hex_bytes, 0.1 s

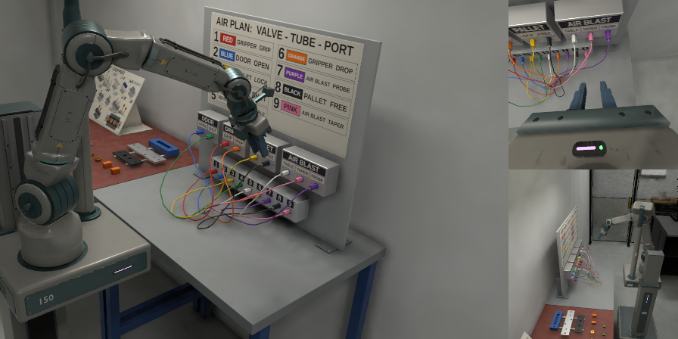R 55 484 1253, 36 87 33, 68 0 -74, 26. Base. Camera 1686, 3 40 92, 100 -8 0

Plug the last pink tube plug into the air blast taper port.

done
